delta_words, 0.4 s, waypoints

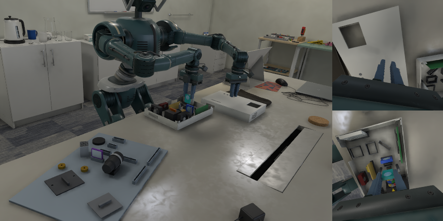R 148 457 1274, -1 100 1, 75 1 -66, 31. L 405 474 1386, 1 100 0, -91 1 -40, 16. Base. Camera 578, 3 40 92, 100 -7 0

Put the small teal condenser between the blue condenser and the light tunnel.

R left 1 down 19 tipaway 0 close 4 L right 0 B500500500
